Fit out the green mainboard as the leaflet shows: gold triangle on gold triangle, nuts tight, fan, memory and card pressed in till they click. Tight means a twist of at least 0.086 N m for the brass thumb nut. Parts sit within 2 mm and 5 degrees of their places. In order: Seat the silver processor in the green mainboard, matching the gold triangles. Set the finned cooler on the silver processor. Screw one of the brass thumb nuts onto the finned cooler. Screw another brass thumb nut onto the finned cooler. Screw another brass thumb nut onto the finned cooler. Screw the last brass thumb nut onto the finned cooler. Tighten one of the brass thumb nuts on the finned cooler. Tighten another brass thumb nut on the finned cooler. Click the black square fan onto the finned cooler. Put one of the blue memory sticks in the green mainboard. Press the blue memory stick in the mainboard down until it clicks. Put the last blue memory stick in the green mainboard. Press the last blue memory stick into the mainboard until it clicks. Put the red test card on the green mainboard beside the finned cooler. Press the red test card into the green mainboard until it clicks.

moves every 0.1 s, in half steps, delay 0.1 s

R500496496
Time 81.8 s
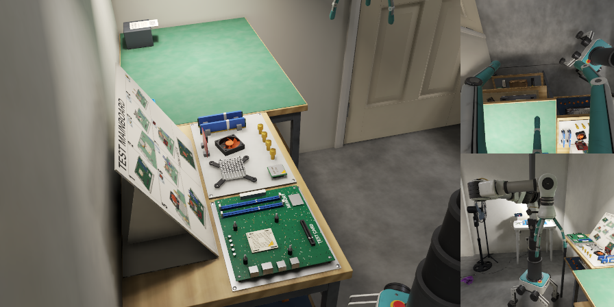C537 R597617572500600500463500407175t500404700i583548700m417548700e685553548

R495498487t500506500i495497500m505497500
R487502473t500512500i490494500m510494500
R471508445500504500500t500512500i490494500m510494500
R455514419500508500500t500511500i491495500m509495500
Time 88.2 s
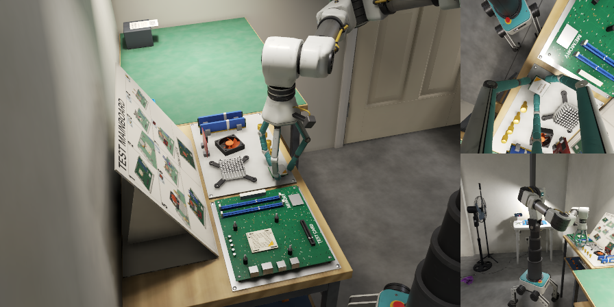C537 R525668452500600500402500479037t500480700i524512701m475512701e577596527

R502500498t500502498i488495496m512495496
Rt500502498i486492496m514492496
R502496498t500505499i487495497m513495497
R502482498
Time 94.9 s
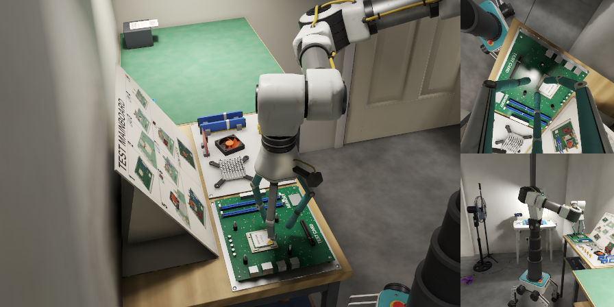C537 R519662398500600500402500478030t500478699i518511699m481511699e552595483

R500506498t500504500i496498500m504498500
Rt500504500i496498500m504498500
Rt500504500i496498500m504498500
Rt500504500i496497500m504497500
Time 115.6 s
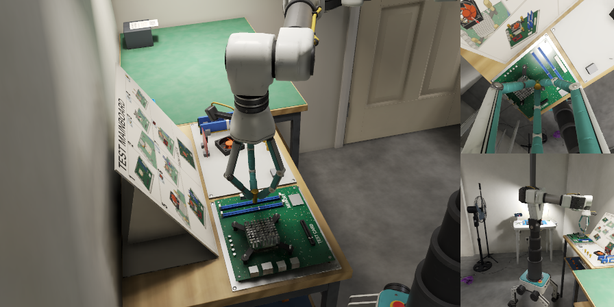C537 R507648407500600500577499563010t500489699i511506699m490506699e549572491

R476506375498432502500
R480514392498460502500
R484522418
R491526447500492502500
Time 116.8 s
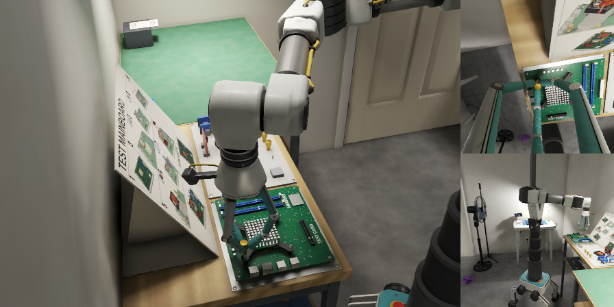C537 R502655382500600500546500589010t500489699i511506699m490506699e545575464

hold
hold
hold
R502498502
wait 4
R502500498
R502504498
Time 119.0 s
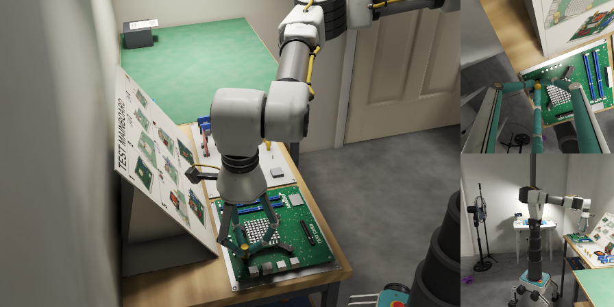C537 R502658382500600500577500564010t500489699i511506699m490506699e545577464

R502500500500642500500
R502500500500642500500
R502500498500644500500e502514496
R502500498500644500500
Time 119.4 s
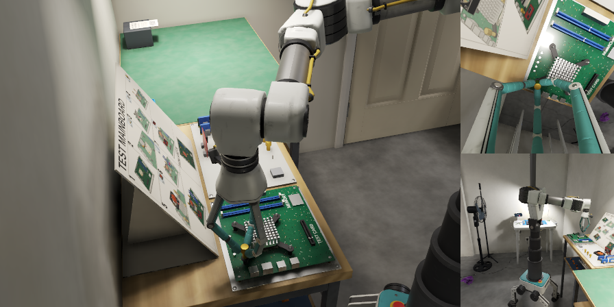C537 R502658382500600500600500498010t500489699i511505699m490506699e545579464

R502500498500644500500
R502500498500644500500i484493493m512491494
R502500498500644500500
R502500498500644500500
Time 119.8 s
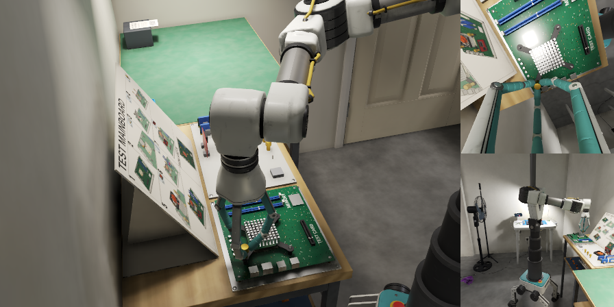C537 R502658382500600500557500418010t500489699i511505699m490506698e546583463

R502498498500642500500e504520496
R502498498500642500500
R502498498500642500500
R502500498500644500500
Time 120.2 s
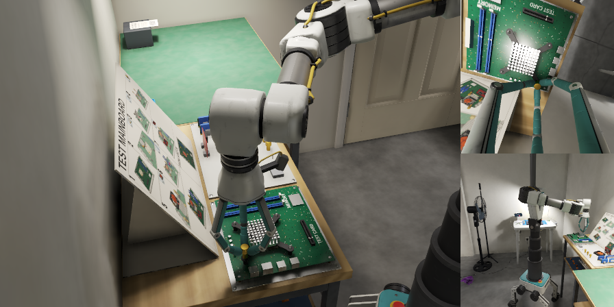C537 R502658382500600500479500402010t500489699i511505698m490506698e547587463

R502500498500644500500
R502500498500644500500e507526493
R502498498500644500500
R502498498500644500500
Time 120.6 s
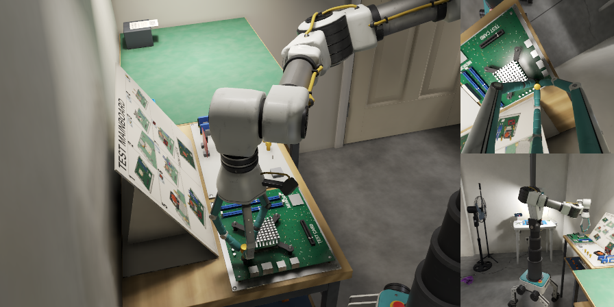C537 R502659382500600500419500441010t500489699i510506698m490506698e548591462

R502500498500644500500e505516494
R502498498500644500500e502506498
R502498498502642500500
R502500500502642500500e500498502
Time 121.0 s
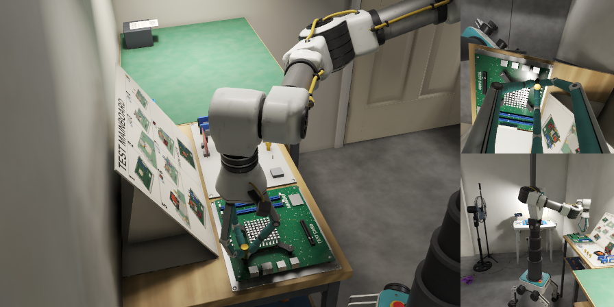C537 R502658382500600500402501519010t500489699i510506698m490506698e549594461

R502500500500642500500e500504500
R502498500500644502500
R502500500500644502500e509526493
R502498500500636500500
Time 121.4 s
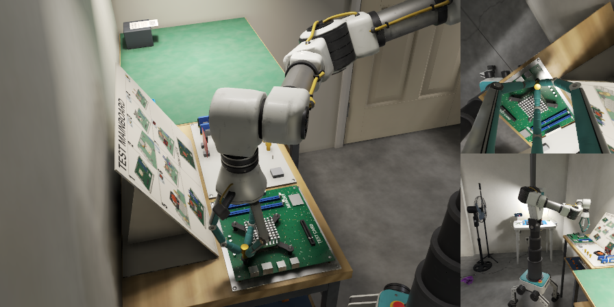C537 R502659382500600499447501585010t500489699i511506698m490506698e550595461

R502498500500598500500
hold
hold
R502498500502504500500i484493494m512490495
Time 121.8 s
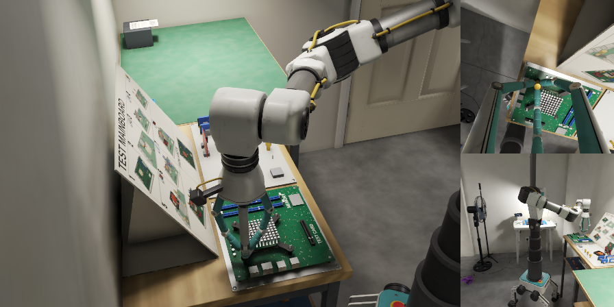C537 R502659382500600499497501600010t500489699i511506698m490506698e551600460

hold
hold
hold
R502498500500498500500t500506498i492497497m506495497
R502498500500488500500t500501500i500500501m501500500
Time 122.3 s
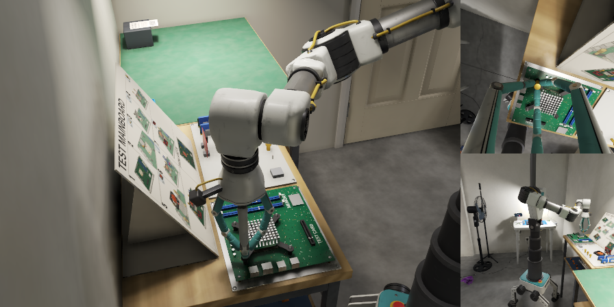C537 R502659382500600500498500600010t500489699i511506698m490505698e551599459

R502498500500450500500t500499500i501500500m499501500
R502498500500408500500t500499500i501501500m499501500e489472513
R502500500500376500500t500498500i501501500m498501500
R502498500500364500500t500498500i502501500m498501500
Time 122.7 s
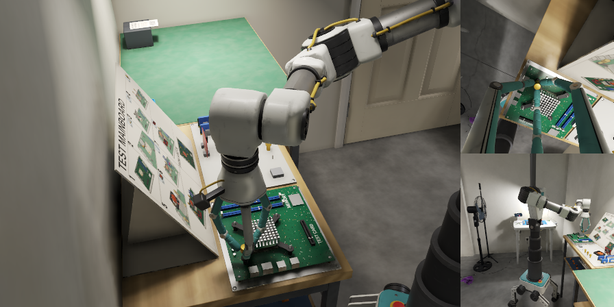C537 R502659382500600500476500597015t500487699i512507699m488506699e551598460

R502498500500362500500t500497500
R502496500500360500500t500497500i502501500m499501500e489464509
R502498498500360500500m499501500
R502496498500360498500i501501500m498501500
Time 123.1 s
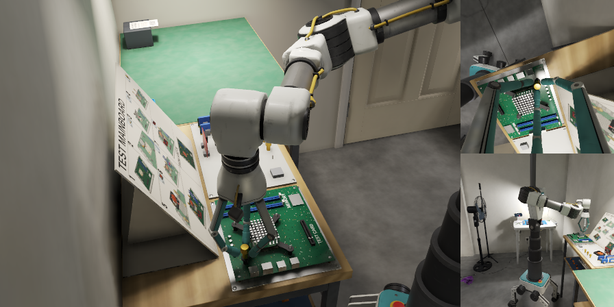C537 R502659383500600500409500542020t500483699i515508699m486508699e548590462

R502498498500360498500t500499500i501501500
R502498500500360498500m499501501
R502498500500360500500e491470505
R502496500500360500500
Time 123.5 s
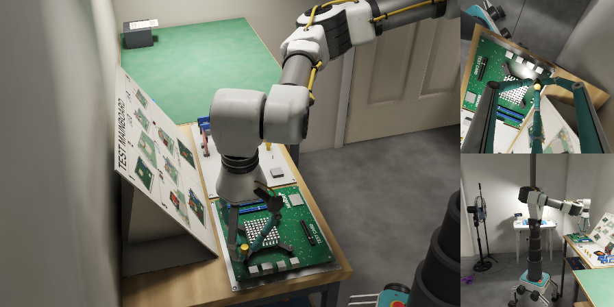C537 R502659383500600500407500463024t500482699i516509699m484509699e547586463

R502496498500360500500
R502496498500360498500
R502498498500360498500
R502498500500360500500e496478502
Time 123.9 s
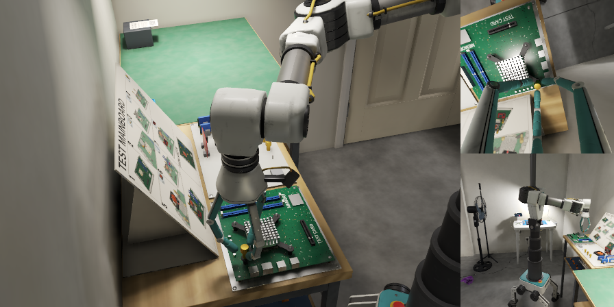C537 R502658382500600500462500407024t500482699i516509699m484509700e546582463

R502498500500360500500
R502498500500358500500
R502498498500358500500
R502498498500360500500
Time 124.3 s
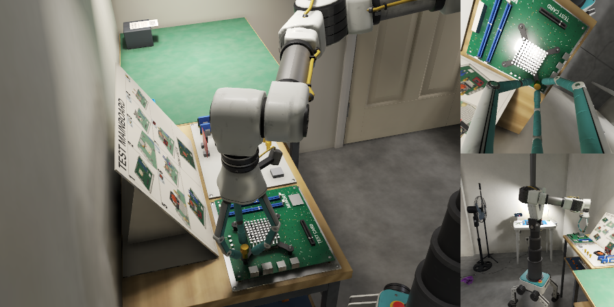C537 R502658383500600500541500409024t500482699i516509699m484509700e546579464

R502498498500360500500e496484498
R502498498500360500500
R502498500500360500500
R502498500500360500500
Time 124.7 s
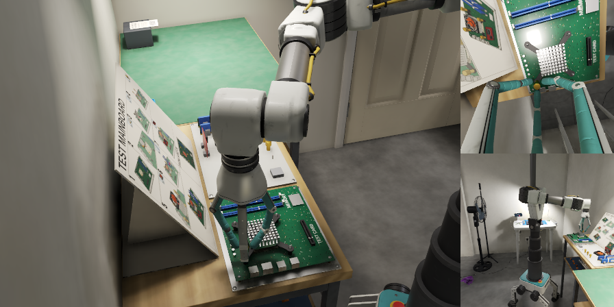C537 R502658382500600500591500458024t500482699i516509699m484509700e545577464

R502498500500360500500e498486500
R502498498500360500500
R502498498500360500500
R502498498500366500500t500502500i499499500m503498500
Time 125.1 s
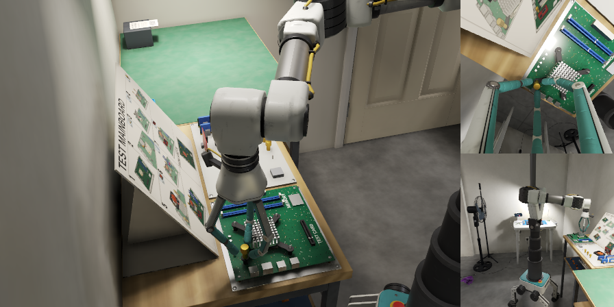C537 R502658383500600500593500536024t500482699i515509699m484509700e545575464

R502498500500398500500t500505500i497498500m505497500
R502496500500436500500m505497500
Rt500504500i497498500m505497500
Rt500505500i497498500m505497500
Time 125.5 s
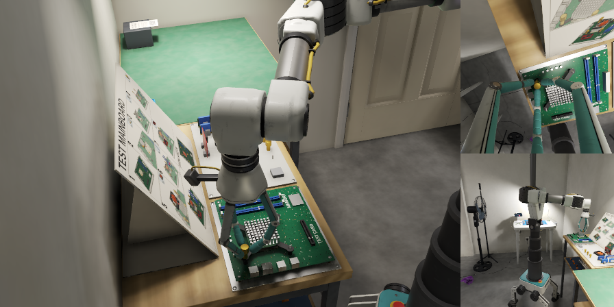C537 R502658383500600500552500586015t500486699i513507699m489506700e545574464

Rt500499500i497498500m501500499
Rt500502500i499500500m503498499
Rt500507498i494497498m509495497
Rt500512496i489494495m515492494
R500500498500524500500t500512495i487492494m516491493e500496498
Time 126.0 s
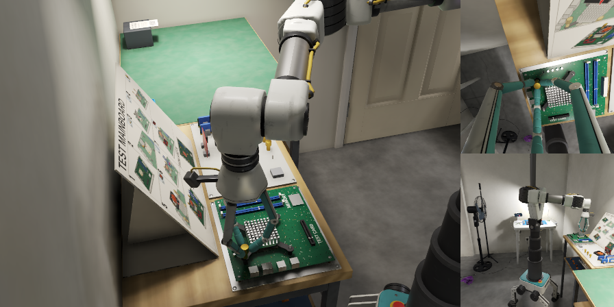C537 R502658382500600500550500587011t500488700i511506699m490506700e545574464

R500498500500568500500
R502498500500608500500t500509497i490494496m513492495
R502498500500632502500t500508497m512492495
R502498500500640502500e500508500
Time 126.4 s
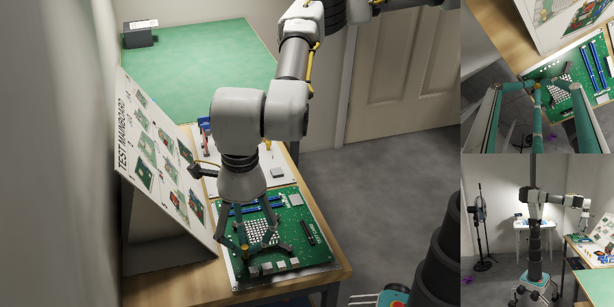C537 R502658382500600500585500553011t500488699i511506699m491506700e545575464

R502498500500642500500i490495496m511492495
R500498500500642500500t500510497i488495496m513491495
R500498500500642500500t500512496i487494495m515490494
R502498500500642500500t500513496i485493494m516489493e502514500
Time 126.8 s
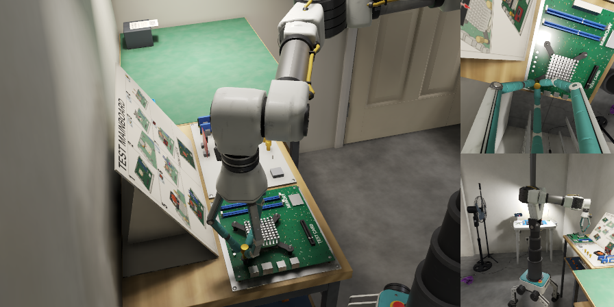C537 R502658382500600500599500484011t500488699i510506699m491506700e545576464

R502498500500642500500t500512496i486492494
R502498500500642500500
R502498500502642500500e502512496
R504498500500642500500
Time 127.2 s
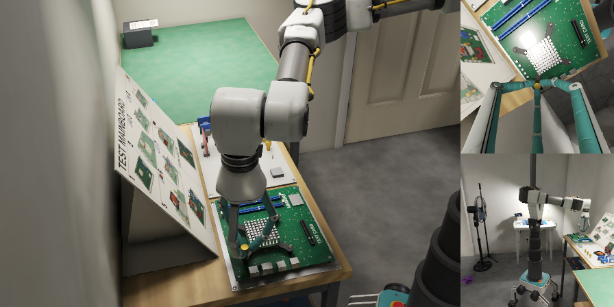C537 R502658382500600500547500412010t500488699i510506699m491506700e546579464

R504498500500642500500
R504498500500642500500
R504498500500642500500e502518496
R504498500500642500500
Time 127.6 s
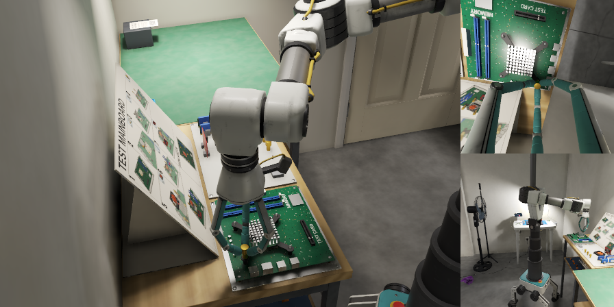C537 R502658382500600500478500403010t500488699i510506699m491506700e546581464

R504498500500642500500
R502498500500642500500
R502498498500644500500e506522497
R502498498500642500500
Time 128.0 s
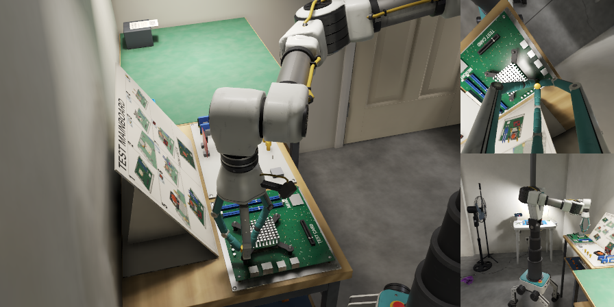C537 R502658383500600500409500459010t500488699i511506699m491506700e547586463

R504498498500642500500
R502498498500642500500
R502498498500642500500e507526493
R502498498500642502500i485492494m516488492
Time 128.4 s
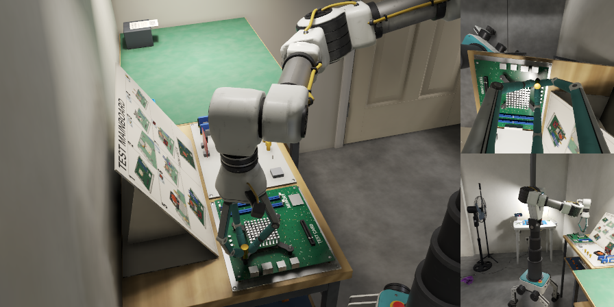C537 R502658383501600500404501529010t500488699i510506699m491506700e548589462

R502498498500642502500
R502498498500642502500
R502498498500642500500e511532489
R502498498500618500500
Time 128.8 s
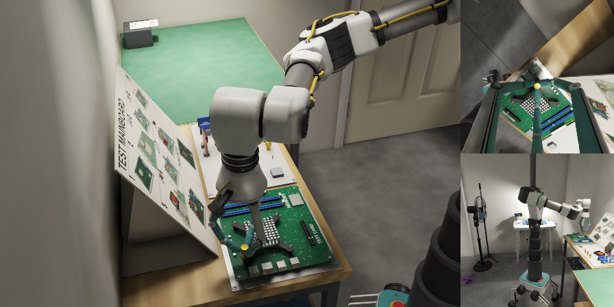C537 R502658383500600500456500590010t500488699i510506699m491506700e549595461

R502498498500574500500
R502498500500534500500t500510497i487494495m513489494
Rt500508498i489495496m511490495
hold
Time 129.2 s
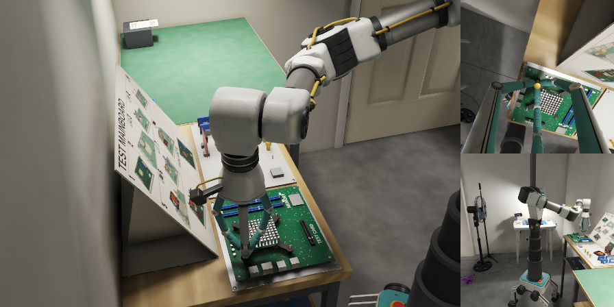C537 R502658383500600500498500600010t500488699i511506699m491505700e551598460

Ri490495496m511491495
Rt500507498i492497498m508493497
R502498498500496500500t500502499i497499499m503498499
R502498498500486500500t500499500i501500500m499500500
R500498498500450500500t500499500i501501500m499501500
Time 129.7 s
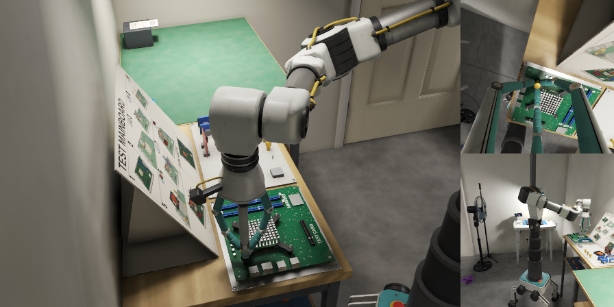C537 R502658383500600499496501600013t500487699i512507699m490506700e551598460

R500498498500410500500t500498500i501501500m499501500
R500498500500378500500t500498500i502501500m498501500e489466511
R502500500500364500500t500496500i504502500m495503500
R502498500500360500500i503501500m496503499
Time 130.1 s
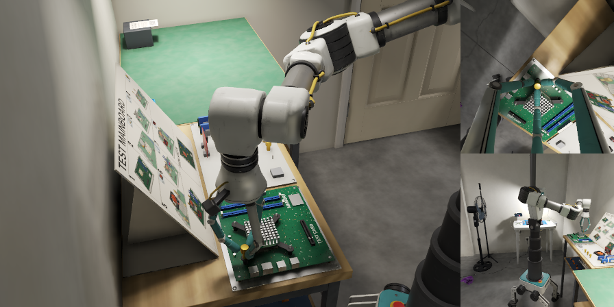C537 R502658383500600500440500580019t500484700i514508699m486508700e549594461

R502498498500360500500
R502496498500360500500e489466505
R502498498500360500500
R502498498500360500500
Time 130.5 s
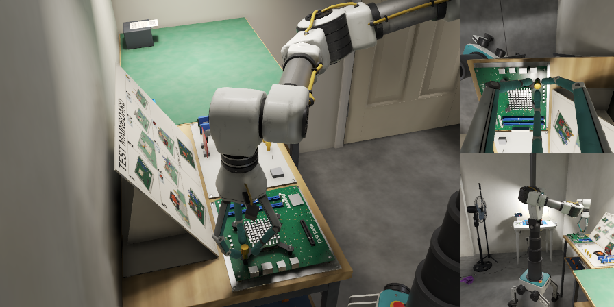C537 R502658382500600500403500522024t500482700i516509699m484510699e548590462

R502500498500360500500
R502498500500358500500e493472505
R502498500500358500500
R502498500500360500500
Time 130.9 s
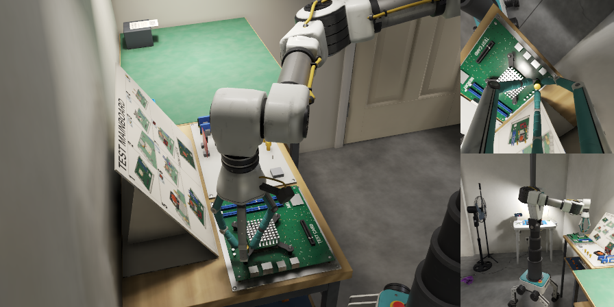C537 R502658383500600500423500436024t500482700i516509699m484510699e546584463

R502498498500360498500
R502498498500360498500
R502498498500360500500e496476502
R502498498500360500500
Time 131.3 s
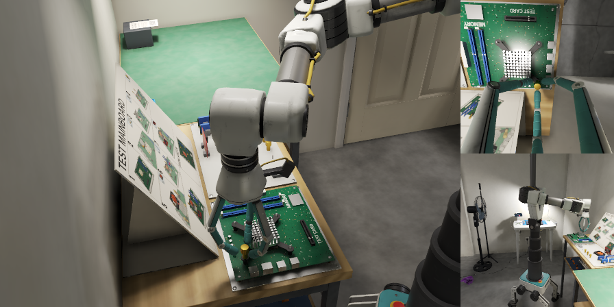C537 R502658382500600500493500400024t500482700i516509699m484510699e546581463

R502498500500360500500
R502498500500358500500
R502498498500358500500
R502498498500360500500
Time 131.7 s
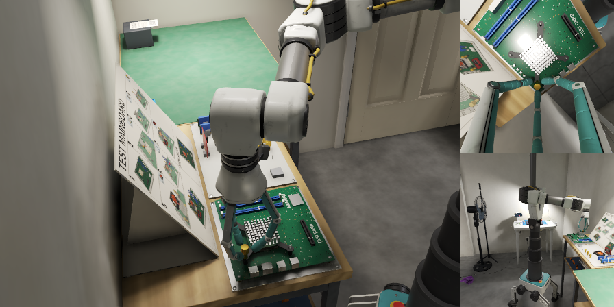C537 R502658383500600500568500426024t500482700i516509699m484510699e545578464

R502498498500360500500e498482500
R502498500500360500500
R502498500500360500500
R502498498500360500500
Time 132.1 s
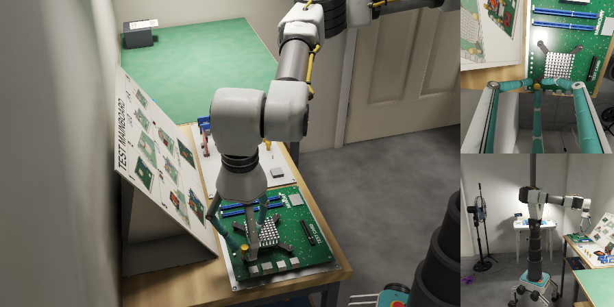C537 R502658383500600500599500488024t500482700i515509699m484510699e545576464

R500498500500360500500
R500498500500358500500e498488498
R502498500500366500500t500503500i498499500m502499500
R502498498500398500500t500505500i496498500m504498500
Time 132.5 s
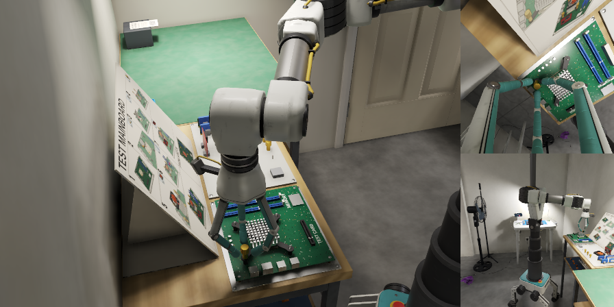C537 R502658383500600500577500564023t500482700i516509699m484510699e545575463

R504498498500438500500t500505500m504498500
R502498498500472500500t500505500i496498500m504497500
Rt500501500i496498500m504497500
hold
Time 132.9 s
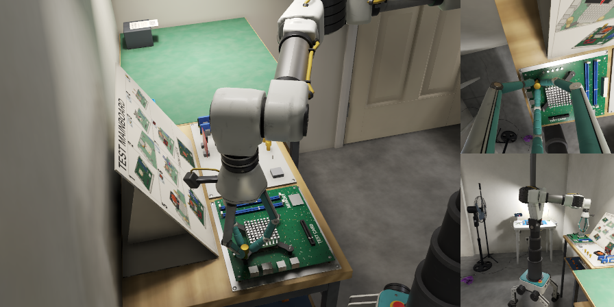C537 R502658383500600500549500587013t500487700i511506699m489507700e545574463

Rt500504499i498499499m502499499
Rt500510497i492496497m508496497
Rt500514495i487492494m514492494
R502498500500524500500t500514495i485491494m515491494
R502498500500568502500
R502498500500608502500i485491494m514491494e500506500
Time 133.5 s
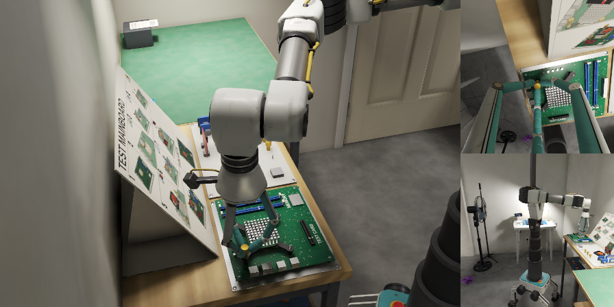C537 R502658382500600500551500586010t500488699i510506699m490506699e545574463

R502498500500632502500
R502498500500640500500
R502498500500642500500e500506498
R502498500500642500500
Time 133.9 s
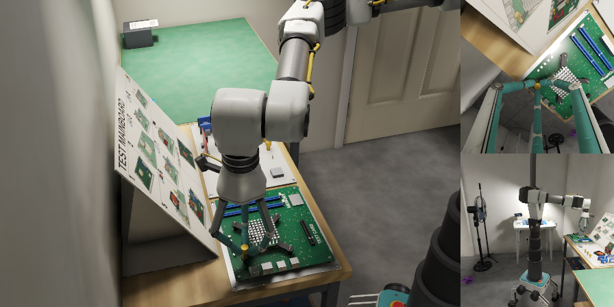C537 R502658382500600500593500536010t500488699i510506699m490506699e545575464

R502498500500642500500
R502498500500644500500
R502498500500644500500
R502498500500644500500e502510500
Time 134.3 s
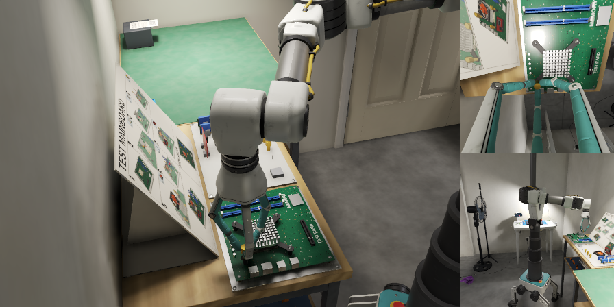C537 R502658382500600500585500447010t500489699i510506699m490506699e545578464

R502498500500642500500
R502498500500642500500
R502498500500642500500
R502498498500642500500
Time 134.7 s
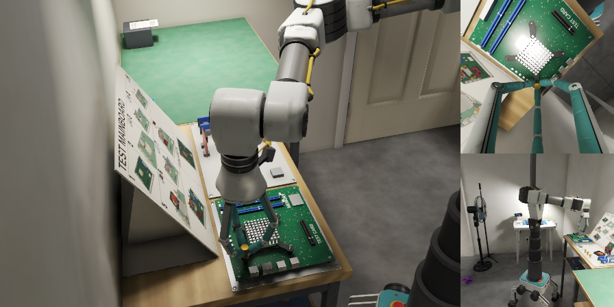C537 R502658382500600500529500404010t500489699i510506699m490507699e545579464

R502498498500642500500
R502498498500642500500t500512496m514489494e504518498
R502498500500644500500
R502498500502644500500
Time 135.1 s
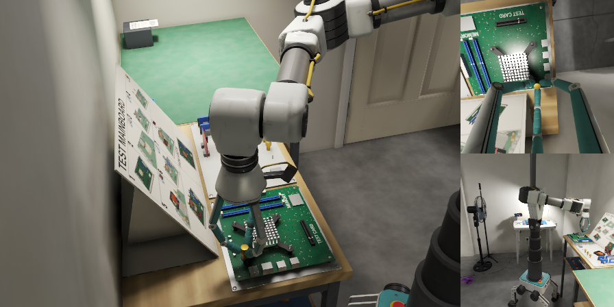C537 R502658382500600500441500419010t500488699i510506699m490506699e546583463

R502498500502644500500
R502498500500642500500e504522496
R502498500500642502500
R502498500500642502500
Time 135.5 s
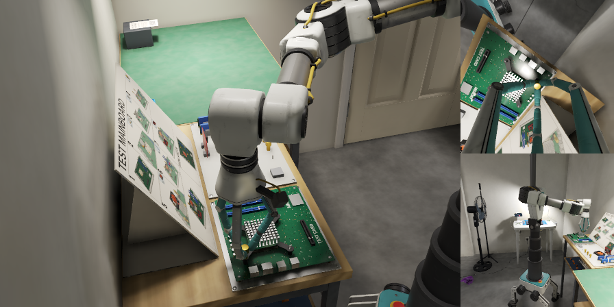C537 R502658382501600500402501479010t500488699i510506699m490506699e547587463

R502498500500642500500
R502498498500642500500e509528493
R502498498500642500500
R502498498500644500500
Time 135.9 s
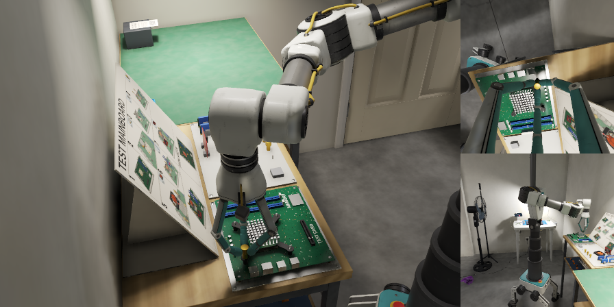C537 R502658383500600500418501557010t500488699i510506699m490506699e548591462

R502498498500644500500e511532491
R502498500500618500500
R502498500502574500500
hold
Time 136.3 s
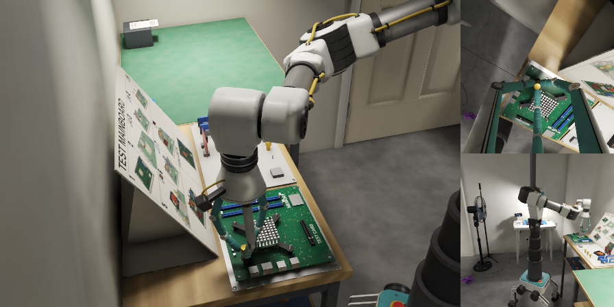C537 R502658382500600499490501599010t500488699i510506699m490506699e550597460

hold
hold
R502498500500500502500
hold
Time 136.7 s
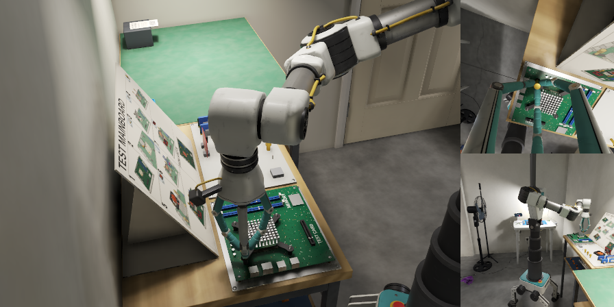C537 R502658382501600500498500600010t500488699i510506699m490506699e550597460

hold
hold
R502498500500498500500t500509497i488494495m510492495
R502498500500488500500t500503499i496498499m504497499
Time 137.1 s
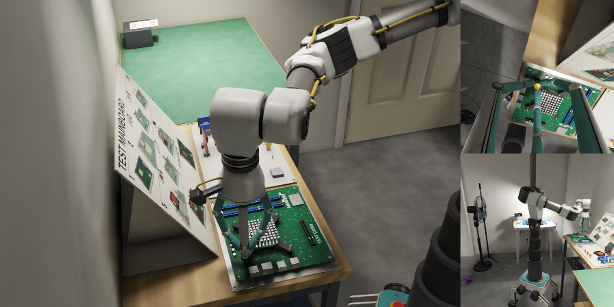C537 R502658382500600500498500600010t500488699i510506699m490506699e550597460

R502498498500450500500t500499500i501500500m499500500
R502498498500408500500t500499500i501501500m499501500
R502498498500378500500t500499500i502501500m499501500e487466509
R502498500500366500500t500498500i502501500m499502500
